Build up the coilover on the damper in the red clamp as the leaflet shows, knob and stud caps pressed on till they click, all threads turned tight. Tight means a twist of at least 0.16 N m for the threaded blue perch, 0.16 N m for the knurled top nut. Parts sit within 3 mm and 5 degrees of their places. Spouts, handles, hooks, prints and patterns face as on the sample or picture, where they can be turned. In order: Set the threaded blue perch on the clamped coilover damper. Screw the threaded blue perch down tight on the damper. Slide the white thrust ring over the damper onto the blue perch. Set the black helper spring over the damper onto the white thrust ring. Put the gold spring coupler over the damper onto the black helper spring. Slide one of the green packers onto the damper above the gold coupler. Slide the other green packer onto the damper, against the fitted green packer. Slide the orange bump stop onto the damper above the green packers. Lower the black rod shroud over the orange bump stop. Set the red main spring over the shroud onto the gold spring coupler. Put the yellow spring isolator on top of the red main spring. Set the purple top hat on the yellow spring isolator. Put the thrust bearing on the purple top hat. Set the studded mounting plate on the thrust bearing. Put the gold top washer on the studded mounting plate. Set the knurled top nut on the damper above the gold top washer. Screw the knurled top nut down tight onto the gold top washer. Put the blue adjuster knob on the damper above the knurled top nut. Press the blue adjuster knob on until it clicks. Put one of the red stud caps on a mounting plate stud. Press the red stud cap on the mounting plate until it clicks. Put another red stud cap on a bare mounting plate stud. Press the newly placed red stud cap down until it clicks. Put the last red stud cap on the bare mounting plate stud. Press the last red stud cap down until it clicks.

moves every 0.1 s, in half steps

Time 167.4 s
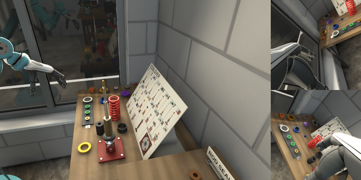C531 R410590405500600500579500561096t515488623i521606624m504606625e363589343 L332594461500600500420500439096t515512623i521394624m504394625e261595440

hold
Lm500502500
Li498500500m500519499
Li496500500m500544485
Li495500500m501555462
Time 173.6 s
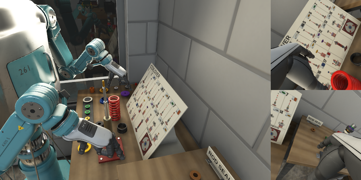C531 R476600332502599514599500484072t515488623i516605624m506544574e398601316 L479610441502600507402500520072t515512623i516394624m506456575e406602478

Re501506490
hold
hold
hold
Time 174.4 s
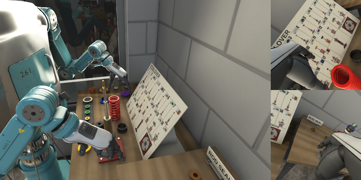C531 R476601332502599514599500485072t515488623i516605624m506544574e399601315 L478614447500600500402500522066t515509624i516400625m506456575e402603481

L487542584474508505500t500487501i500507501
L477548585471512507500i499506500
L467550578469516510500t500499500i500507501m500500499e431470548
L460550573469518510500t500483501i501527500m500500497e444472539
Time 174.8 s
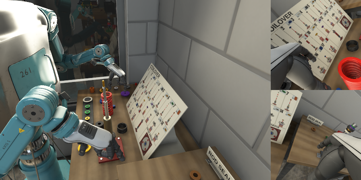C531 R476601332502599514599500485072t515488623i516605624m506544574e399601315 L473624463493598479405500532050t515498625i515410626m506456574e388597494

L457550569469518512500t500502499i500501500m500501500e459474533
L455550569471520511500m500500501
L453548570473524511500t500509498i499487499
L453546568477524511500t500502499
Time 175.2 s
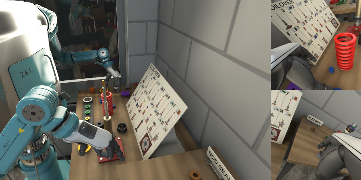C531 R476601332502599514599500484072t515488623i516605624m506544574e399601315 L463634478480590462411500546051t515498625i515410626m506456574e381591501

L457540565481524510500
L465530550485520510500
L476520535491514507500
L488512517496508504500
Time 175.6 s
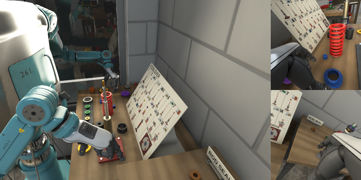C531 R476601332502599514599500484072t515488623i516605624m506544574e399601315 L456639487470585456417500556050t515497624i515409625m506456575e384589505

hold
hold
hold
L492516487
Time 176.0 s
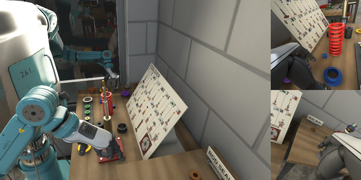C531 R476601332502599514599500484072t515488623i516605624m506544574e399601315 L456640487470585457418500557050t515497624i515409625m506456575e385588505

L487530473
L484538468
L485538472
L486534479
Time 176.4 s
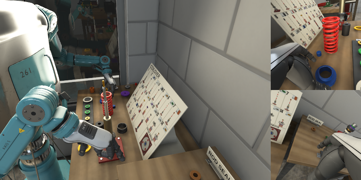C531 R476601332502599514599500484072t515488623i516605624m506544574e399601315 L452648481470585457418500557050t515497624i515409625m506456575e383591502

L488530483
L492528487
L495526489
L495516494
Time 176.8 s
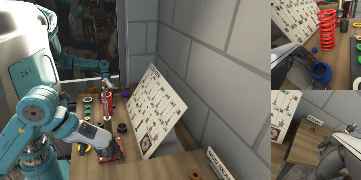C531 R476601332502599514599500484072t515488623i516605624m506544574e399601315 L451653479470585456418500557050t516498624i515409625m506456575e382593499

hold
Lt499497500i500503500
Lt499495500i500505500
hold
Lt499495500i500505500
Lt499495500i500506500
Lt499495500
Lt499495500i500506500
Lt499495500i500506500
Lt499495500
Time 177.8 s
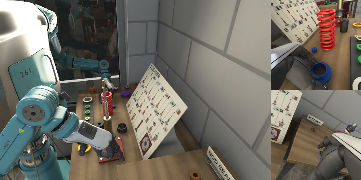C531 R476601332502599514599500484072t515488623i516605624m506544574e399601315 L451653479470585457418500557040t517491624i516417625m506456575e382593499

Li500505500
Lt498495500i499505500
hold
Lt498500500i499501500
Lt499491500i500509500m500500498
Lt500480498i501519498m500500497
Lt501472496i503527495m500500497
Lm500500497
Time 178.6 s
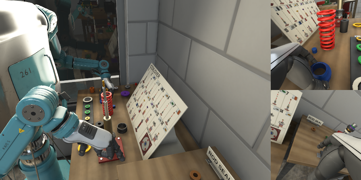C531 R476601332502599514599500484072t515488623i516605624m506544574e399601315 L451653479470585456418500557035t516488625i515420626m506456572e382593499

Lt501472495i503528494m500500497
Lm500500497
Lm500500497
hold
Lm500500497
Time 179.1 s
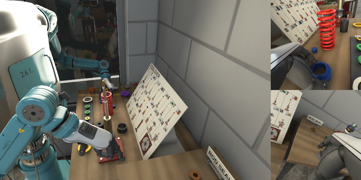C531 R476601332502599514599500484072t515488623i516605624m506544574e399601315 L451653479470585457418500557034t517487625i516421626m506456567e382593499

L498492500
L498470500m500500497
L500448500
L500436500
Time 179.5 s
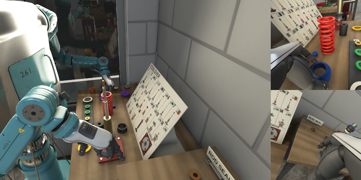C531 R476601332502599514599500484072t515488623i516605624m506544574e399601315 L451646479470585457418500557034t515487625i516421626m506456564e380591500

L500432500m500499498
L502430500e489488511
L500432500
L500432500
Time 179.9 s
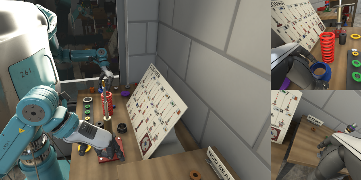C531 R476601332502599514599500484072t515488623i516605624m506544574e399601315 L451631479470585457418500557035t515487625i516421626m506455562e377588503

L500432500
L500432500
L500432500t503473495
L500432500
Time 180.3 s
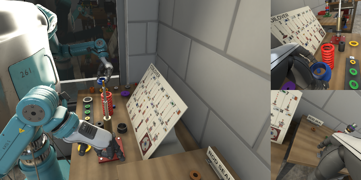C531 R476601332502599514599500484072t515488623i516605624m506544574e399601315 L451617479470585457418500557035t516487625i516421626m506455562e377585507

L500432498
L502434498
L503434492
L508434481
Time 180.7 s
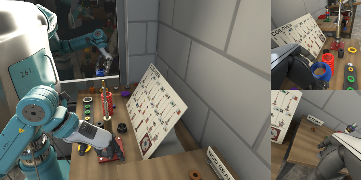C531 R476601332502599514599500484072t515488623i516605624m506544574e399601315 L451602477470585457418500557035t516488625i516421626m506455562e378581511

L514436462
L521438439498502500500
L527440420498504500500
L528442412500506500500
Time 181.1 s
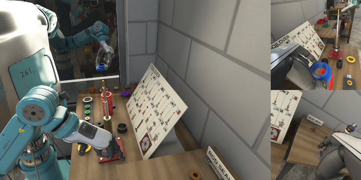C531 R476601332502599514599500484072t515488623i516605624m506544574e399601315 L456589464469585457419500559035t516487625i516421626m506455562e387579515

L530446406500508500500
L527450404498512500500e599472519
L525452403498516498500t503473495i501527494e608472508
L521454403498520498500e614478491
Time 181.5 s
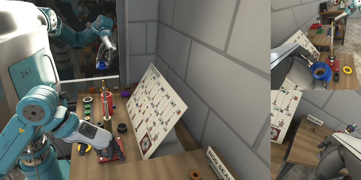C531 R476601332502599513599500484072t515488623i516605624m506544574e399601315 L460580446465585461424499565035t516488625i516421626m506455562e408572520

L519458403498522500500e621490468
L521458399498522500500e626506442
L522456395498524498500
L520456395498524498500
